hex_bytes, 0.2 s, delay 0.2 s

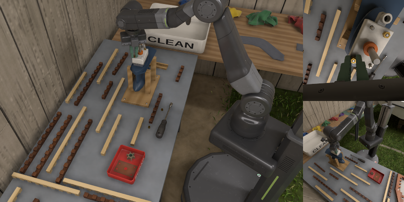R -79 853 1064, 0 100 -1, 97 0 23, 9. Base. Camera 1115, 0 74 67, 100 0 0

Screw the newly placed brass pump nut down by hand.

8018008007F97EDD77FFC800800800
